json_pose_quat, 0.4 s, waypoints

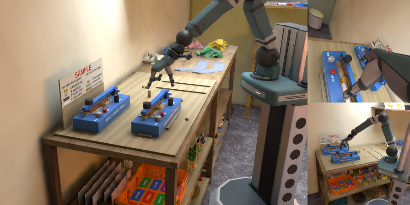R 618 24 200, 0 0 -100, 100 2 0, 72, tips 15 -12 122, 16 106 124, 6 44 74. Base. Camera 1067 1419 701, -27 -89 -37, -96 28 1
{"arm": {"position": [0.618, 0.024, 0.200], "rotation": [0.001, 0.702, 0.713, 0.002], "gripper": 0.072, "thumb": [0.015, -0.012, 0.122], "index": [0.016, 0.106, 0.124], "middle": [0.006, 0.044, 0.074]}, "base": [0.000, 0.000, 0.000]}

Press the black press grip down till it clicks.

{"arm": {"position": [0.602, 0.015, 0.206], "rotation": [0.002, 0.706, 0.708, 0.002], "thumb": [0.015, -0.013, 0.122]}}
